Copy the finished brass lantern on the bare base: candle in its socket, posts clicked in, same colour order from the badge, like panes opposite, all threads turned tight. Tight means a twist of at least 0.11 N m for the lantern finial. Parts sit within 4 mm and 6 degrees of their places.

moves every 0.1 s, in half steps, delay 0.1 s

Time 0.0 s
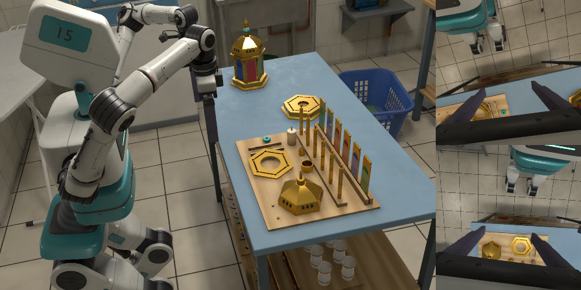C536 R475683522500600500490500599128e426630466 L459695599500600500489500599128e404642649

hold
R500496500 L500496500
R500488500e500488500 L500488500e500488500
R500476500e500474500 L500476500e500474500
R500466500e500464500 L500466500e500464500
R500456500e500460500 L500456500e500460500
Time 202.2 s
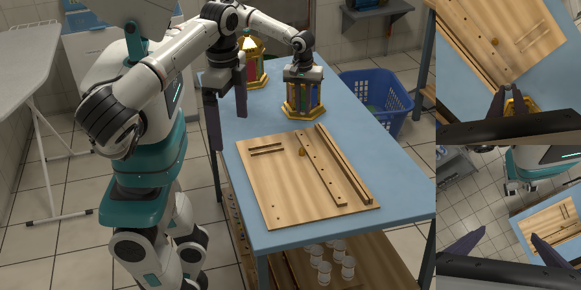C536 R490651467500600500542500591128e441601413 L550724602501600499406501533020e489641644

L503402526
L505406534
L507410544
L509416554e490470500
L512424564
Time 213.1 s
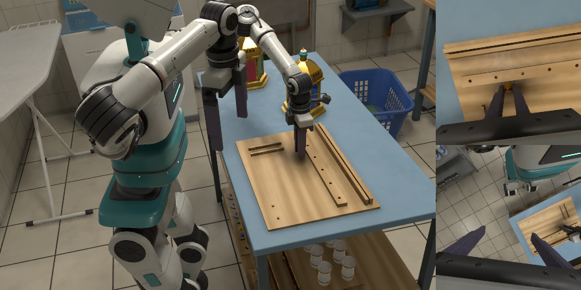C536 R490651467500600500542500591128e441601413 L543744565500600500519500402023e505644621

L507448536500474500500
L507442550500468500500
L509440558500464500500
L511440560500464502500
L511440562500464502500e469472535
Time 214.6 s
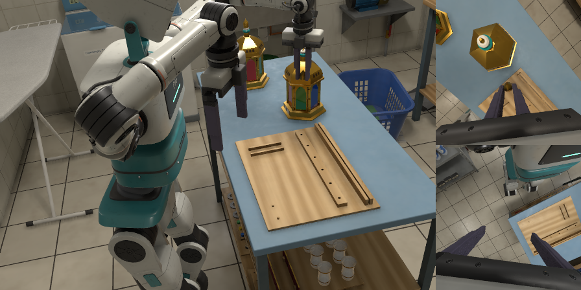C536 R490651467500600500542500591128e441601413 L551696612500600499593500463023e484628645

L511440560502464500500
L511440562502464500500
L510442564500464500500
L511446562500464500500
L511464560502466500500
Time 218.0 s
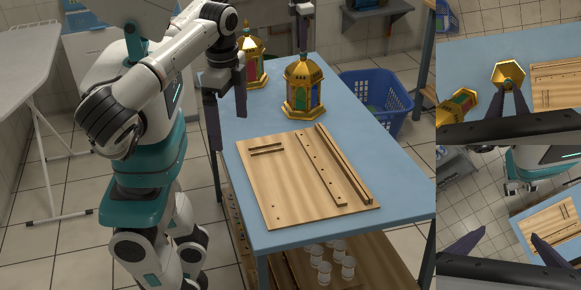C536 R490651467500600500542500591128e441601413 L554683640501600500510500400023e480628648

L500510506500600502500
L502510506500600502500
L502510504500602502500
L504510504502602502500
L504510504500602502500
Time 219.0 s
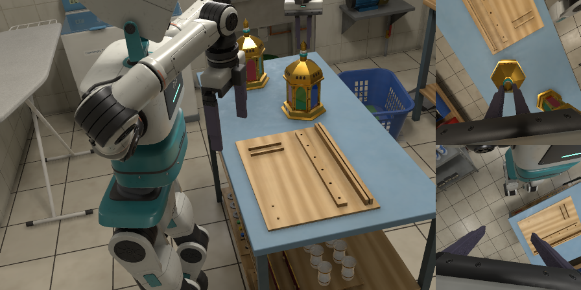C536 R490651467500600500542500591128e441601413 L556683642500600500403500526023e483629647

L504508496500602500500
L502508496500602500500e502500500
L502508496500598502500
L500508496500580502500
L500508498500558500500
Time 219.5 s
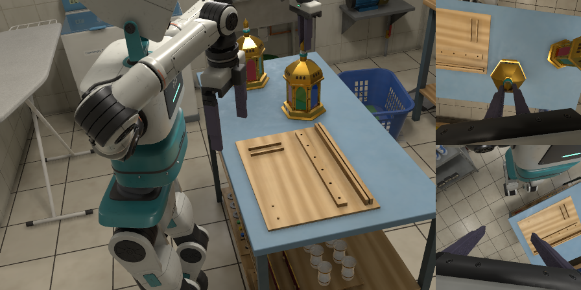C536 R490651467500600500542500591128e441601413 L558683641500600500464500593023e484630646

L500508498500532500500
hold
hold
L498504500
L498502500500500502511
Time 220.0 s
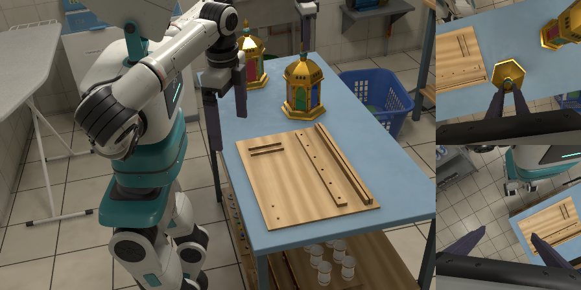C536 R490651467500600500542500591128e441601413 L558683640500600500491500600023e484630646

L500500500
hold
hold
L498500500
L494500498
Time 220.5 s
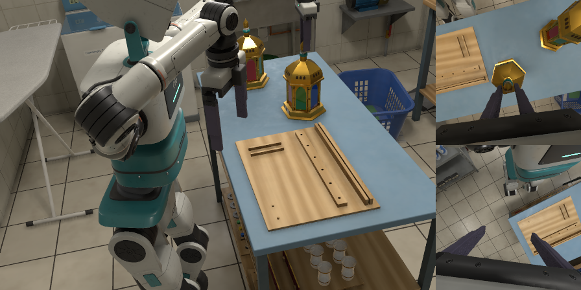C536 R490651467500600500542500591128e441601413 L558683640499600500491500600034e484630645

L490498498500494500500
L492498498500458500500
L498500500500418500500
L500500500500402500500
L500500500500400500500e496494500
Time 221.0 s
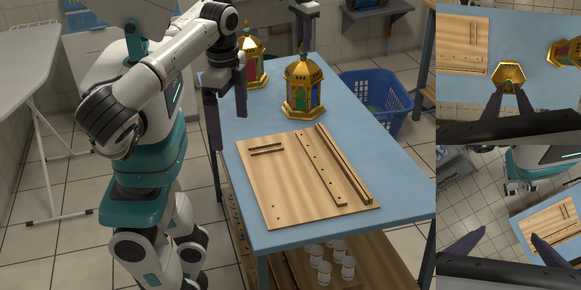C536 R490651467500600500542500591128e441601413 L556683640500600500451500587034e483630647

L500500500500400500500
L500500500502400500500
L500502500502398500500
L500502500500398500500e498492498
L500500500500400500500
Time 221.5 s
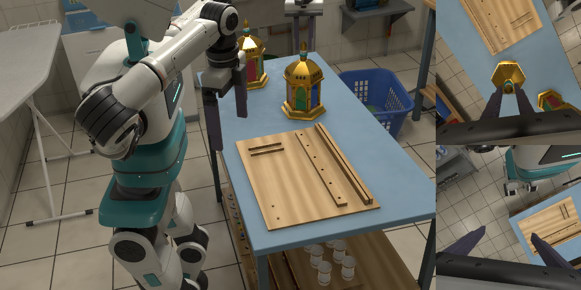C536 R490651467500600500542500591128e441601413 L556683640500600501400500509034e483629647

L500498500500400498500
L500500500500400498500
L500500500500400500500
L500500500500400500500
L500500500500398500500e498492498
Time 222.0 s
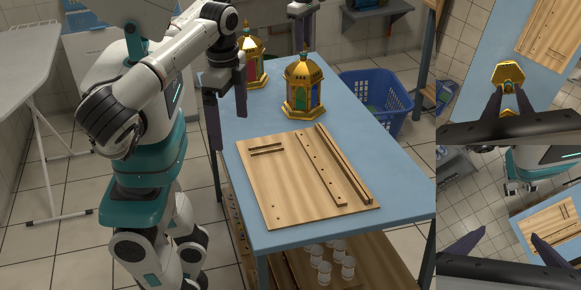C536 R490651467500600500542500591128e441601413 L556682640500600500436500423034e482628646

L500500500500398500500
L500500500500400500500
L500500500500400500500
L500500500500400500500
L500500500500400500500e494494500
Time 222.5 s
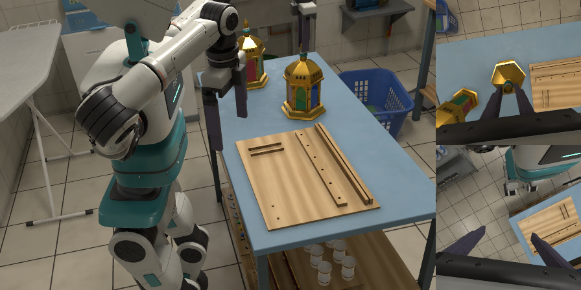C536 R490651467500600500542500591128e441601413 L556683640499600500528500404034e482627646

L500500500502400500500
L500500500502400500500
L500500500500398500500
L500500500500398500500e498492498
L500500500500400500500
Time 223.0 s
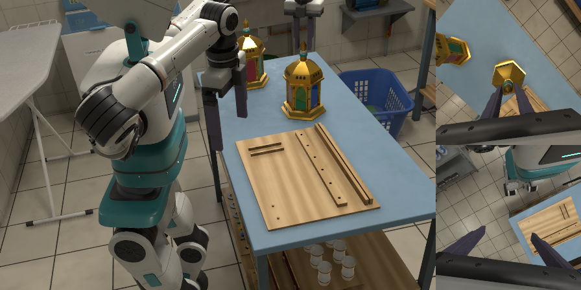C536 R490651467500600500542500591128e441601413 L556683640499600500595501469034e482626646

L500500500500400500500
L500502500500402500500
L500500500500420500500
L500500500500444500500
L500500500500470500500
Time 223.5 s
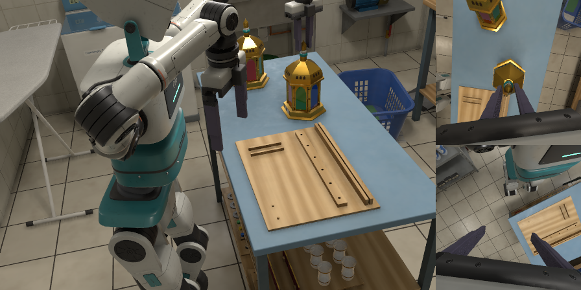C536 R490651467500600500542500591128e441601413 L556683640500600500586500551034e482625646

hold
hold
L500500500500502500495
hold
hold
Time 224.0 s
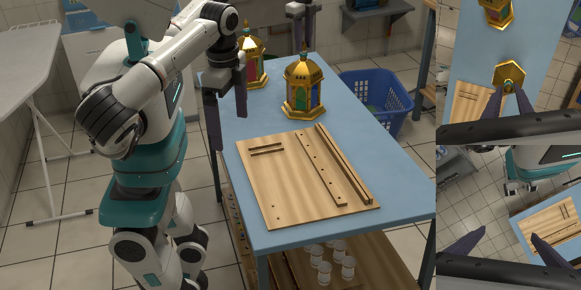C536 R490651467500600500542500591128e441601413 L556683640500600500582500558032e482625646

L500500500500500500495
hold
L500500500500500500495
hold
L500500500500500500495
hold
L500504500
L500510500500506500500
L500510500500542500500e498498500
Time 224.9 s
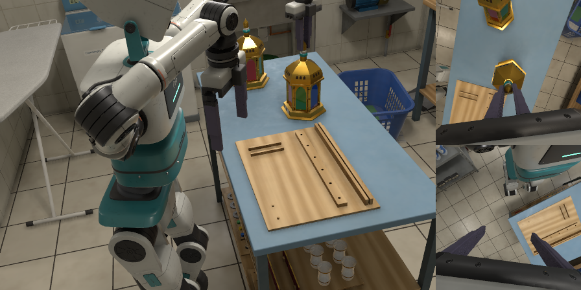C536 R490651467500600500542500591128e441601413 L556683640500600500582500557023e482625646

L500510500500582500500
L500510500500598500500
L500510500500602500500
L500510500500602500500
L500510500500602500500
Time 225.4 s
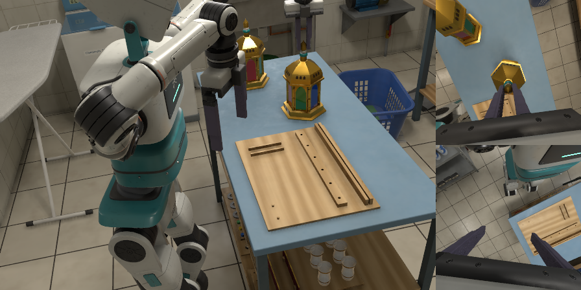C536 R490651467500600500542500591128e441601413 L556683640500600500600500491023e482625646

L500510500500602500500
L500510500500602502500e500502500
L500510500500602502500
L500510500500602500500
L500510500500602500500
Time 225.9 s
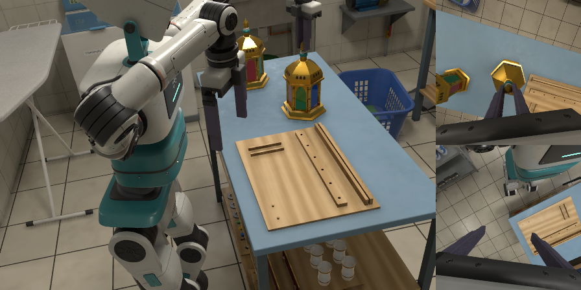C536 R490651467500600500542500591128e441601413 L556683640500600500557500418023e482626646

L500510500500602502500
L502510500500602502500
L502510500500602502500e502502498
L500510500500602502500
L500510500500602502500
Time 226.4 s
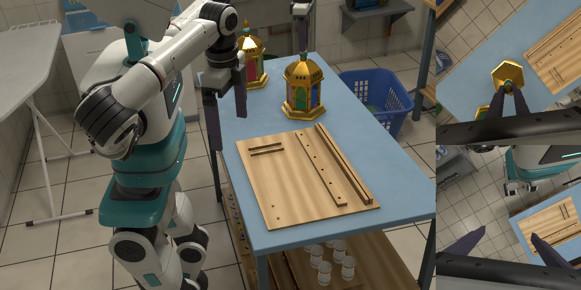C536 R490651467500600500542500591128e441601413 L556683640500600500456500410023e482628646

L500510500500602502500
L500510500500602500500
L500510498500602502500
L500508498500602502500e500502500
L500508498498602502500
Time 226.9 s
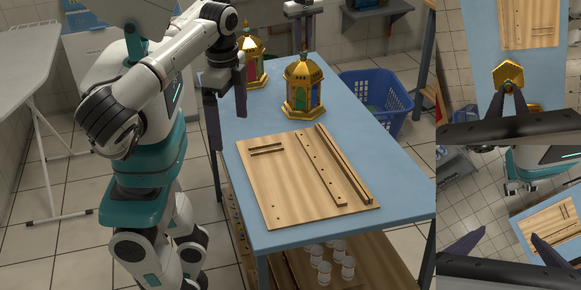C536 R490651467500600500542500591128e441601413 L556683640500600501401501485023e482629647

L500508498498602502500
L500508500500604502500
L500508500500604502500
L500508500500602502500e500502500
L500508500500598502500e496500500
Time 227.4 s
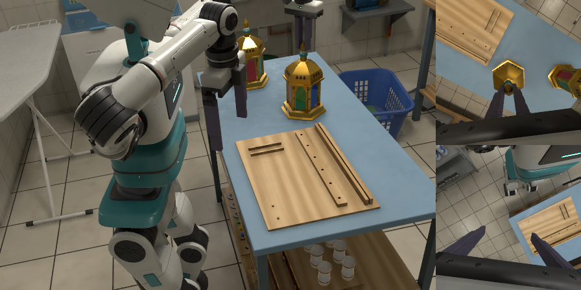C536 R490651467500600500542500591128e441601413 L556683640500600500432500573023e483630647

L498508500500580502500e500502500
L498508500500558502500e502502500
L500508500500532500500
hold
hold
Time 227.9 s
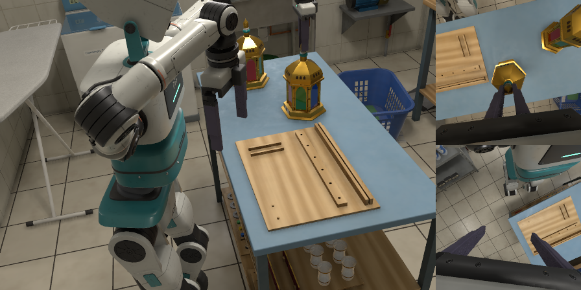C536 R490651467500600500542500591128e441601413 L556683640500600500489500599023e483630647

hold
L498504500
L498502500500500502511
L498500500
hold
hold
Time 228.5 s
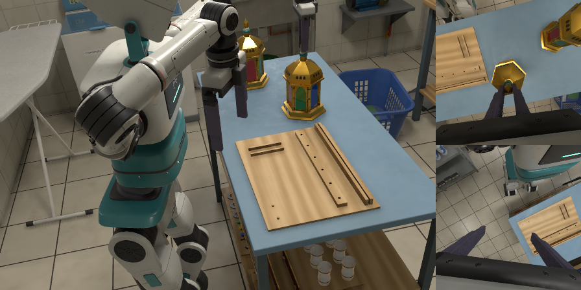C536 R490651467500600500542500591128e441601413 L556683640500600500489500599024e483630647

L500500500
hold
L500500500500494500500
L500500500500458500500
L500500500500420500500
L500500500500404500500
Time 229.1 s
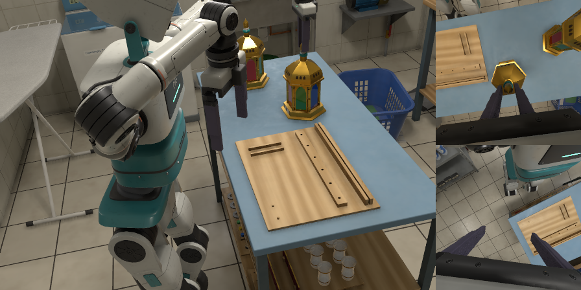C536 R490651467500600500542500591128e441601413 L556683640500600500476500597034e483630647

L500500500500400500500
L500500500500400500500
L500500500500400500500e498492498
L500502500500400500500
L500500500500400500500
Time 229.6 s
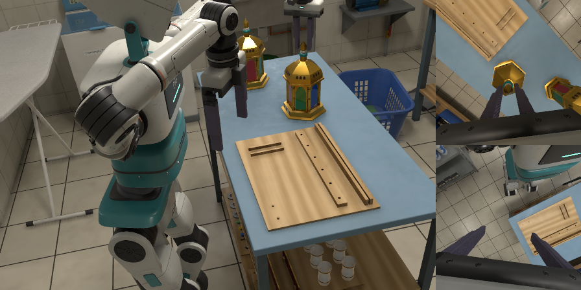C536 R490651467500600500542500591128e441601413 L556683640500600500411500546034e483629647

L500500500500400500500
L502500500500400500500
L502500500500400500500e498492498
L500500500500400500500
L500500500502400500500
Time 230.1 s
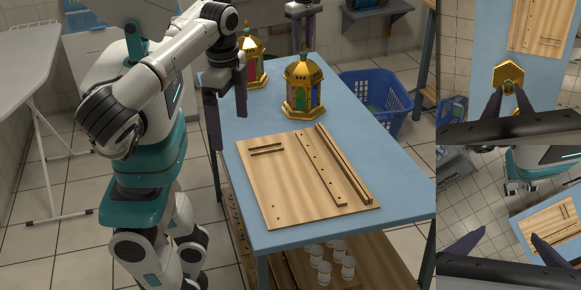C536 R490651467500600500542500591128e441601413 L556683640499600500417499445034e483628646

L500502500502400500500
L500500500500400500500
L500498500500400498500
L500500500500400498500e496490500
L498500500500400500500
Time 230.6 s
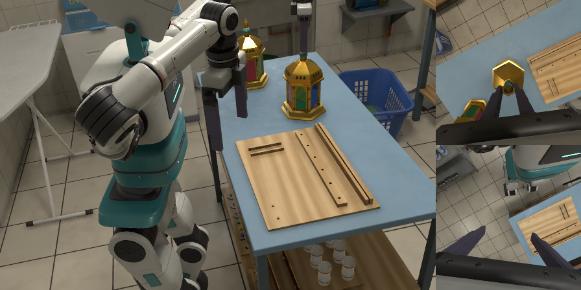C536 R490651467500600500542500591128e441601413 L556683640500600500498500400034e482628646

L500498498500400500500
L500500498500400500500
L500500500500400500500
L500500500500400500500
L500500500500400500500e500490496
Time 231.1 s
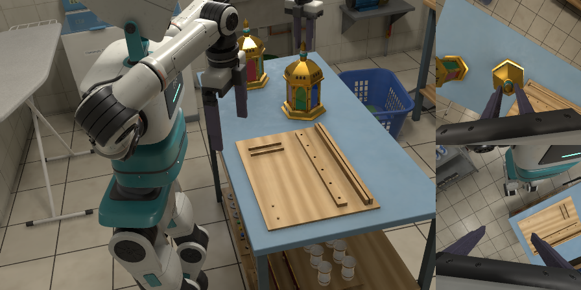C536 R490651467500600500542500591128e441601413 L556683640500600500581500441034e482626646

L500500500500400500500
L500500500500400500500
L500500500500404500500
L500500502500422500500
L500500500500444500500
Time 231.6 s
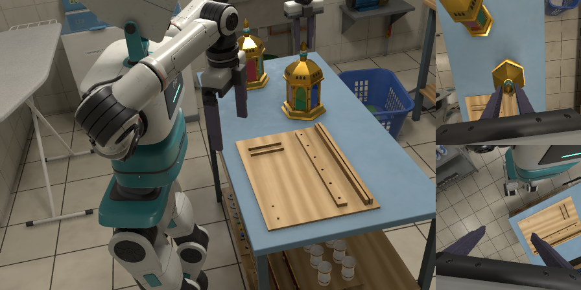C536 R490651467500600500542500591128e441601413 L556683640500600500595500532034e482625646

L500500500500470500500
hold
hold
L500500500500500500495
hold
hold
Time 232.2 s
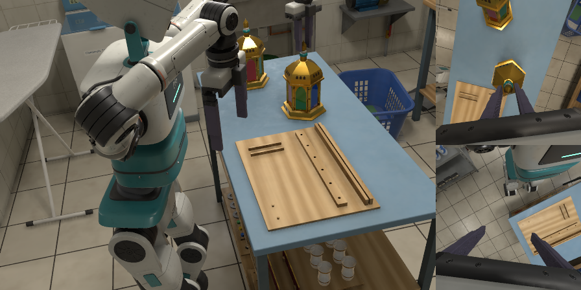C536 R490651467500600500542500591128e441601413 L556683640500600500583500556034e482625646

hold
L500502500500500500495
hold
L500500500500500500495
hold
L500502500500500500495
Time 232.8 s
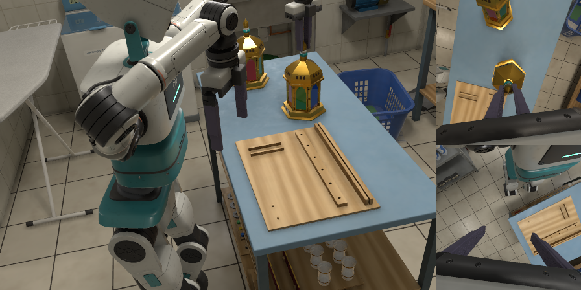C536 R490651467500600500542500591128e441601413 L556683640500600500583500556023e482625646

L500506500
L500510500500508500500
L500512500500544502500
L500512502500580502500
L500512502500598502500e502502500
L500512500500602500500
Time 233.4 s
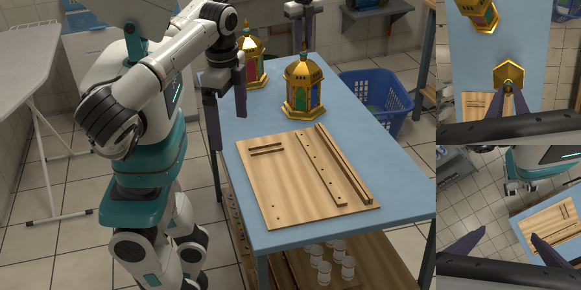C536 R490651467500600500542500591128e441601413 L556683640500600500596500527023e482625646

L500512500500602500500
L500512500500602502500
L500512500500602502500
L500512500500602502500
L500510500500602502500
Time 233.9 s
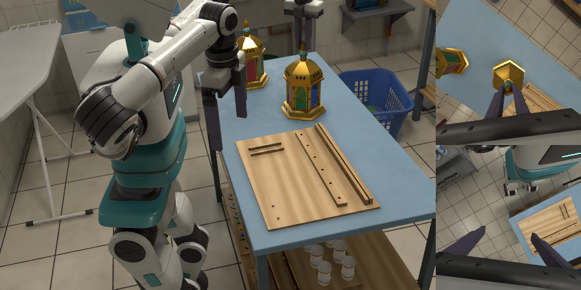C536 R490651467500600500542500591128e441601413 L556683640500600500577500436023e482627646

L500510500500602502500e502502500
L500510500500602500500e500500502
L500510500500602500500
L500510500500602502500
L500510500500602502500
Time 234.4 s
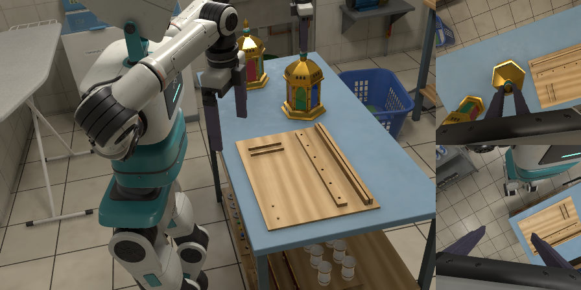C536 R490651467500600500542500591128e441601413 L556683640501600501491501400023e482627647

L500510500500602502500
L500510500500602502500
L500510500500602502500e502502500
L500510500500602502500
L500510500500602502500
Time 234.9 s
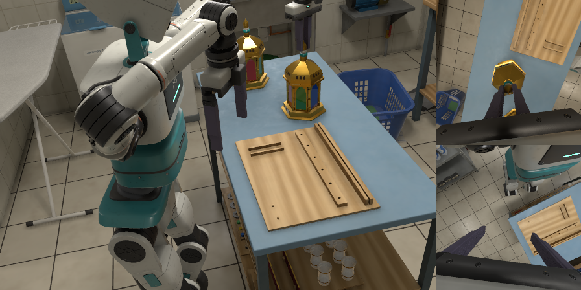C536 R490651467500600500542500591128e441601413 L556683640500600501413501451023e482629647

L500510500500602502500
L500510500500602502500
L500510500500602502500
L500510500500602502500e502502500
L500510500500602502500e504496498
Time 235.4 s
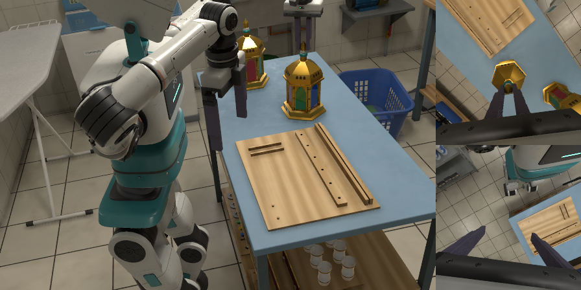C536 R490651467500600500542500591128e441601413 L556683640501600500410501544023e482630647

L500510500500602502500
L500510500500598502500
L500510500500580502500
L500510500500558502500
L500510500500530502500
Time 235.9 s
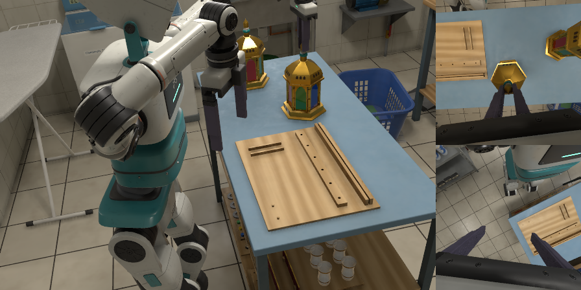C536 R490651467500600500542500591128e441601413 L556683640501600500473500596023e482630647

L500510500500510502500
hold
hold
L500504500
L500502500500500502511
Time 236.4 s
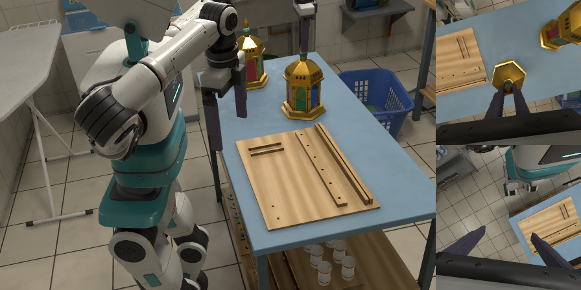C536 R490651467500600500542500591128e441601413 L556683640500600500492500600023e483631647

L500500500
hold
hold
hold
hold
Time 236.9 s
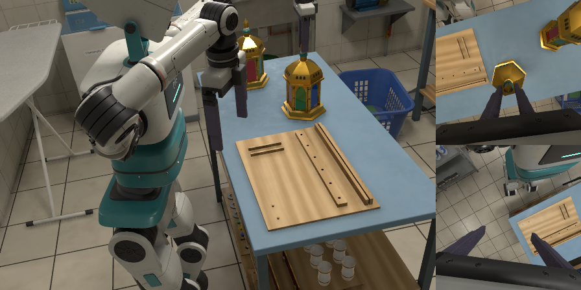C536 R490651467500600500542500591128e441601413 L556683640499600500492500600034e483630647

L500500500500494500500
L500500500502458500500
L500500500502418500500
L500500500500402498500
L500500500500400498500e494494502
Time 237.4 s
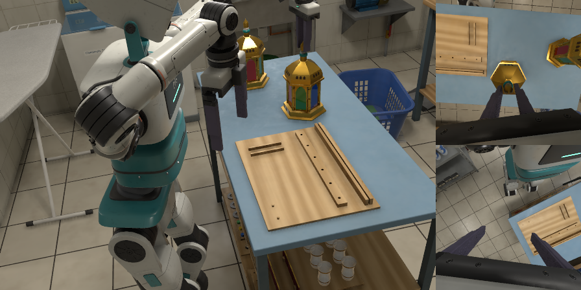C536 R490651467500600500542500591128e441601413 L556683640500600501452499588034e483630647

L500500500500400500500
L500500500500400500500
L500502500500400500500
L500500500500400500500
L500500500500398500500e498492498
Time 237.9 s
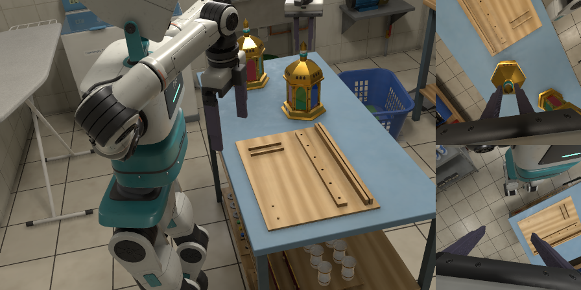C536 R490651467500600500542500591128e441601413 L556683640500600500401500511034e483630647

L500500500500398500500
L500500500500400498500
L500500500500400498500
L500500500500400500500
L500500500500400500500e500492498
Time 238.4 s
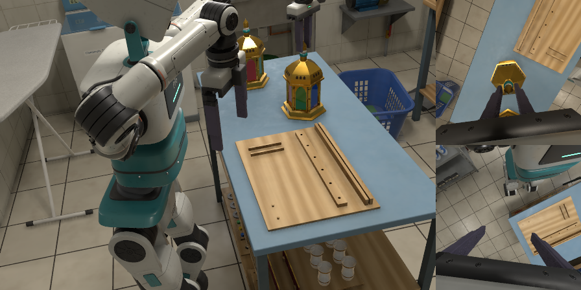C536 R490651467500600500542500591128e441601413 L556683640500600500435500424034e482629647

L500500500500400500500
L500500500500400500500
L500500500500400500500
L500500500500400500500
L500500500500400500500e496492498
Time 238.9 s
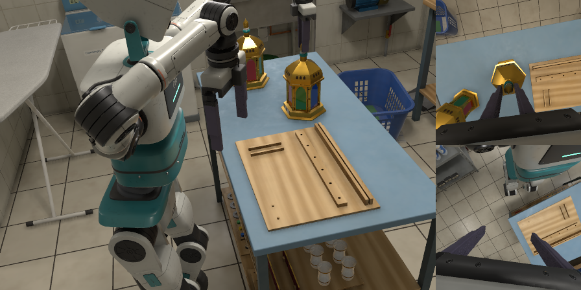C536 R490651467500600500542500591128e441601413 L556683640500600500526500403034e482628646

L500500500502398500500
L500500498502398500500
L500500500500400500500
L500500502500400500500
L500500500500400500500e498488496
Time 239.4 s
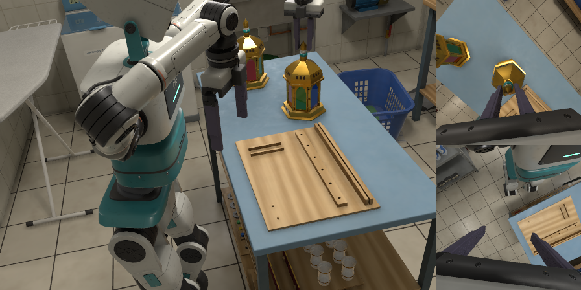C536 R490651467500600500542500591128e441601413 L556683640500600500594500467034e482626646

L500500498500400500500
L500500500500404500500
L500500500500420500500
L500500500500444500500
L500500500500470500500
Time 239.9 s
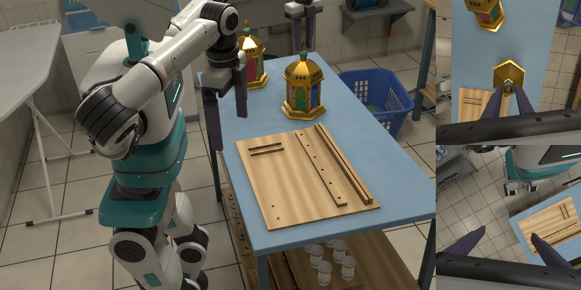C536 R490651467500600500542500591128e441601413 L556683640500600500587500549034e482624645

hold
hold
L500500500500502500495
hold
hold
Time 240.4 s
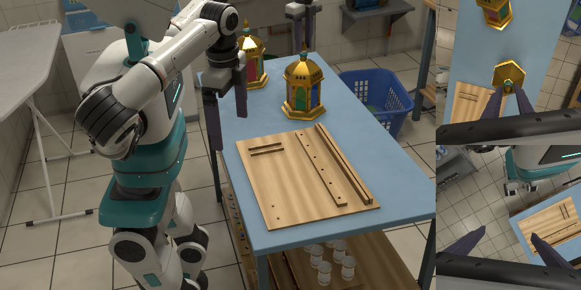C536 R490651467500600500542500591128e441601413 L556683640500600500583500556032e482624645

L500500500500500500495
hold
L500500500500500500495
hold
hold
L500502500
